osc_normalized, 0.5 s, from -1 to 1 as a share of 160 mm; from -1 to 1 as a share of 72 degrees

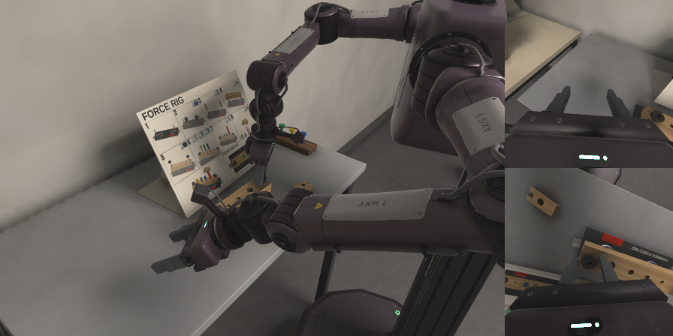R 427 51 88, 0 0 -100, -15 99 0, 39. L 467 447 160, 80 14 -58, 17 -99 0, 70. Base. Camera 165 864 684, 28 -78 -55, -93 -37 5

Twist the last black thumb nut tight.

[0.000, -0.002, 0.000, -0.001, 0.001, 0.279, 0.28, 0.000, -0.002, 0.001, 0.000, 0.000, 0.000, -0.27, 0.000, 0.000, 0.000]
